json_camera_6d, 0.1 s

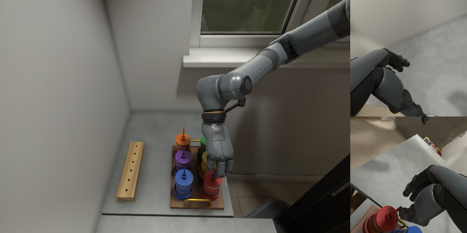R 127 143 525, 1 78 63, 7 63 -77, 24, tips 17 27 123, 25 67 125, 6 67 124, -13 40 66. L 285 298 239, 1 73 69, 87 -34 35, 96, tips 17 13 122, 29 -106 123, 6 -107 125, -18 -107 121. Base. Camera 686, -1 -73 -69
{"right": {"position": [0.127, 0.143, 0.525], "rotation": [0.997, -0.055, 0.047, 0.072, 0.629, -0.774], "gripper": 0.024, "thumb": [0.017, 0.027, 0.123], "index": [0.025, 0.067, 0.125], "middle": [0.006, 0.067, 0.124], "ring": [-0.013, 0.040, 0.066]}, "left": {"position": [0.285, 0.298, 0.239], "rotation": [-0.492, -0.594, 0.636, 0.870, -0.342, 0.354], "gripper": 0.096, "thumb": [0.017, 0.013, 0.122], "index": [0.029, -0.106, 0.123], "middle": [0.006, -0.107, 0.125], "ring": [-0.018, -0.107, 0.121]}, "base": [0.000, 0.000, 0.000]}

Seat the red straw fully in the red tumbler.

{"right": {"position": [0.128, 0.150, 0.538], "rotation": [0.997, -0.056, 0.056, 0.079, 0.626, -0.776], "gripper": 0.014, "thumb": [0.017, 0.032, 0.123], "index": [0.024, 0.062, 0.125], "middle": [0.006, 0.062, 0.124], "ring": [-0.013, 0.040, 0.066]}, "left": {"position": [0.285, 0.298, 0.239], "rotation": [-0.492, -0.594, 0.636, 0.870, -0.342, 0.354], "gripper": 0.096, "thumb": [0.017, 0.013, 0.122], "index": [0.029, -0.106, 0.123], "middle": [0.006, -0.107, 0.125], "ring": [-0.018, -0.107, 0.121]}, "base": [0.000, 0.000, 0.000]}
